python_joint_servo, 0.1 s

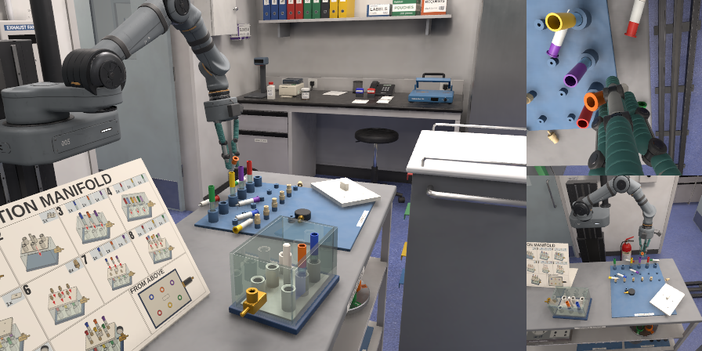R joints -13 -68 53 90 -27 47 135, 328 432 104, 16 -6 -99, -81 -58 -10, 18. Torso joints 897. Base. Camera 965 -757 509, -39 87 -31, 92 40 -3
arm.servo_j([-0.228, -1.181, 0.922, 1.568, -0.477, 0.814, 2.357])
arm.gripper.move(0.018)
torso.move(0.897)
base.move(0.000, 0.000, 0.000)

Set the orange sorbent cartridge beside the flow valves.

arm.servo_j([-0.279, -1.182, 0.831, 1.574, -0.644, 0.951, 2.365])
arm.gripper.move(0.000)
